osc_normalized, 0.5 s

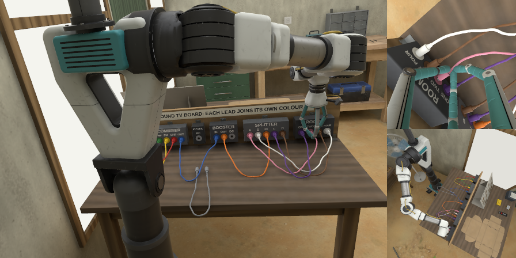R 667 -474 64, 12 1 -99, -59 80 -7, 4, tips 0 -9 198, 7 7 201, -1 6 198. Base. Camera -497 -338 616, 87 29 -40, 27 -96 -11

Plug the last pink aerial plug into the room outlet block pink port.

[-0.011, -0.002, -0.007, 0.000, 0.000, 0.000, 0.86, 0.000, 0.000, 0.000, 0.000, 0.000, 0.000, 0.000, 0.000, 0.000, 0.002, 0.002, 0.003]
